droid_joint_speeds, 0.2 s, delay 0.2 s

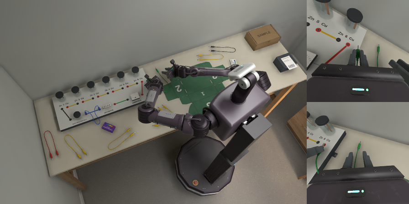R joints 39 21 -61 82 -7 -50 -119, 654 -10 946, 74 17 -65, 22 -98 0, 30. L joints 79 37 -113 86 -17 -32 -48, 661 136 938, 72 -14 -68, 5 -97 25, 11. Torso joints 839. Base. Camera -194 721 2612, 37 -27 -89, -59 -80 0

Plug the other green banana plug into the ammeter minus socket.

[-0.01, -0.01, -0.04, -0.06, 0.05, 0.06, 0.00, 0.73, 0.00, 0.00, 0.00, 0.00, 0.00, 0.00, 0.00, 1.00, 0.000, 0.000, 0.000, 0.00]
